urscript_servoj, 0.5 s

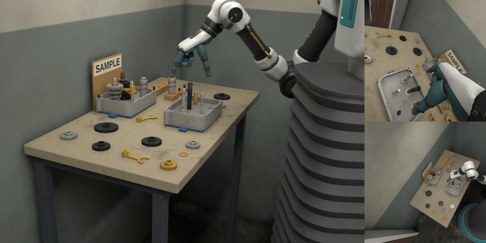R joints 12 17 129 21 -101 3, 437 -260 952, -1 -1 -100, 98 18 -1, 71, tips 15 -12 123, 16 106 124, 7 43 75, -10 41 66, -21 39 60. Torso joints 359. Base. Camera 461 963 1261, 0 -93 -36, -100 -1 4
servoj([0.2076, 0.2940, 2.2580, 0.3685, -1.7606, 0.0525])
rq_move(65)
set_thumb([0.015, -0.012, 0.123])
set_index([0.016, 0.106, 0.124])
set_middle([0.007, 0.043, 0.075])
set_ring([-0.010, 0.041, 0.066])
set_little([-0.021, 0.039, 0.060])
set_torso([0.359])
set_base([0.000, 0.000, 0.0000])

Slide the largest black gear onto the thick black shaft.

servoj([0.3532, 0.1212, 2.0338, 0.2383, -1.7071, -0.0033])
rq_move(161)
set_thumb([0.015, 0.015, 0.109])
set_index([0.015, 0.081, 0.112])
set_middle([0.007, 0.043, 0.074])
set_ring([-0.010, 0.040, 0.065])
